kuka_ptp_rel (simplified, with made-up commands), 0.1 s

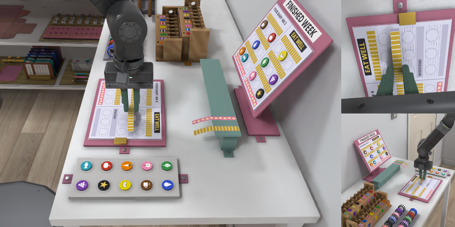R joints -6 46 97 0 36 104, 517 -16 51, 0 0 -100, -99 13 0, 15. Torso joints 479. Camera 482 -629 564, 17 73 -66, 98 -18 5

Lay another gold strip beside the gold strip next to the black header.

GRIP(9.8)
